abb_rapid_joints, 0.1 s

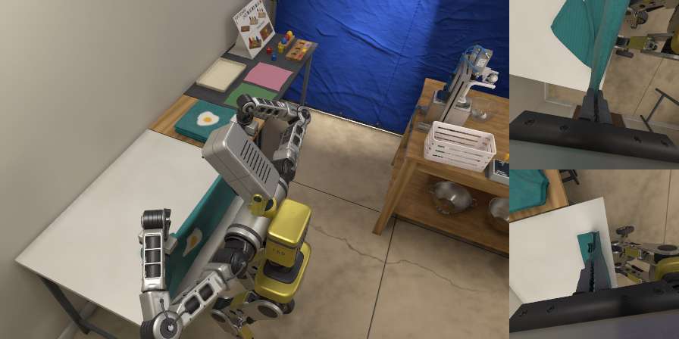R joints 144 84 -104 128 -61 115 -40, 267 -331 284, 5 0 -100, -100 1 -5, 4. L joints 146 75 -107 130 -56 107 -32, 270 282 284, 5 -1 -100, -100 1 -5, 4. Torso joints 358. Base. Camera -224 756 1385, 25 -64 -73, -91 -41 4
T_ROB_R: MoveAbsJ [144.5,83.5,-104.0,127.6,-61.1,115.3,-39.7], vmax, fine, tool0;
T_ROB_R: g_MoveTo 4.1;
T_ROB_L: MoveAbsJ [146.0,75.2,-106.7,130.0,-56.4,107.4,-32.0], vmax, fine, tool0;
T_ROB_L: g_MoveTo 4.1;
Set_torso [358.2];
Set_base [0.0,0.0,0.0];

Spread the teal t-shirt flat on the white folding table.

T_ROB_R: MoveAbsJ [142.9,84.3,-104.7,128.5,-62.3,114.3,-40.0], vmax, fine, tool0;
T_ROB_R: g_MoveTo 5.3;
T_ROB_L: MoveAbsJ [144.4,75.6,-107.4,130.9,-58.0,106.4,-32.2], vmax, fine, tool0;
T_ROB_L: g_MoveTo 0.0;
Set_base [-0.2,0.0,0.0];
